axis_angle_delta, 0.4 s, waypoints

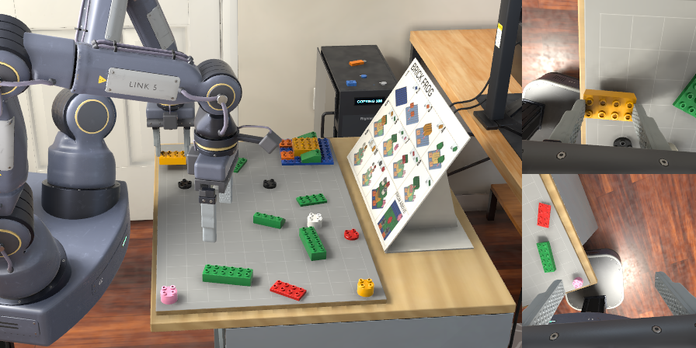R 422 -160 287, 0 0 -100, 0 -100 0, 110. L 171 456 62, 0 0 -100, 98 22 0, 57. Base. Camera 689 -1326 1031, -15 86 -49, 99 17 1

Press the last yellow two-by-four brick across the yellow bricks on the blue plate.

right position: 0.0 0.0 0.0
left position: 8.1 3.8 3.0; rotation: 0.00 0.00 -1.00 22.5; gripper: 4.7
base: 0.0 0.0 0.0
